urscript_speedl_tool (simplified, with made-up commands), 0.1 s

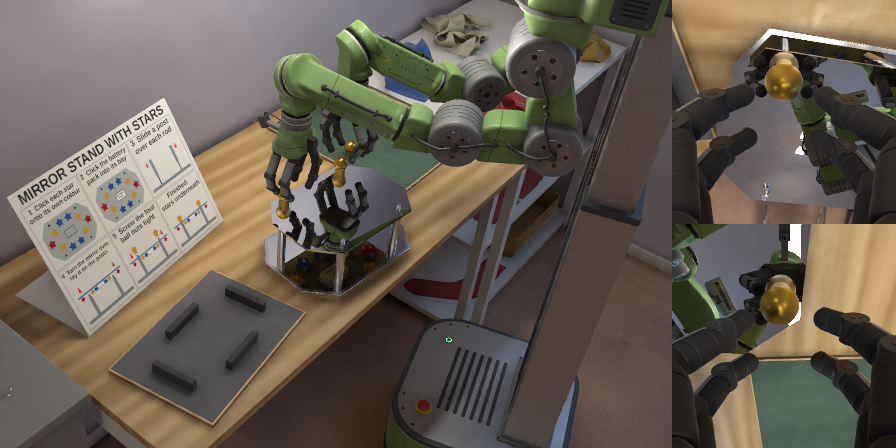R 106 1001 1469, 0 100 0, -78 0 62, 42, tips 18 -29 147, 18 29 147, -18 28 146, -18 -29 147. L -7 996 1317, 0 100 0, 60 0 80, 42, tips 18 29 146, 18 -29 147, -18 -29 146, -18 29 147. Base. Camera 1172, 5 64 77, 100 -8 0

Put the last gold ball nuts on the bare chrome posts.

right: speedl(in_tool([-0.160, 0.107, -0.032, 0.00, -0.01, -0.57]), a=5)
right: rq_move(170)
right: set_thumb([0.000, 0.000, 0.000])
right: set_index([0.000, 0.000, 0.000])
right: set_middle([0.000, 0.000, 0.000])
right: set_ring([0.000, 0.000, 0.000])
left: speedl(in_tool([0.017, 0.079, -0.121, 0.05, 0.06, -0.73]), a=5)
left: rq_move(170)
left: set_thumb([0.000, 0.000, 0.000])
left: set_index([0.000, 0.000, 0.000])
left: set_middle([0.000, 0.000, 0.000])
left: set_ring([0.000, 0.000, 0.000])
set_base([0.000, 0.000, 0.00])
